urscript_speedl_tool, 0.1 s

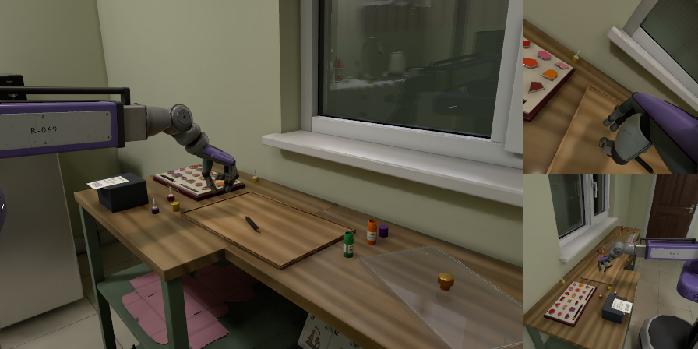R -124 355 1048, 0 100 0, 90 0 44, 18, tips 15 31 122, 24 64 123, 6 65 123, -9 32 78, -18 32 70. Base. Camera 429, -1 29 96, 100 3 0

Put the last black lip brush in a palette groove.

speedl(in_tool([-0.225, 0.052, 0.015, -0.02, -0.07, 0.14]), a=5)
rq_move(205)
set_thumb([0.000, 0.000, 0.000])
set_index([0.000, 0.000, 0.000])
set_middle([0.000, 0.000, 0.000])
set_ring([0.000, 0.000, 0.000])
set_little([0.000, 0.000, 0.000])
set_base([0.000, 0.000, 0.00])
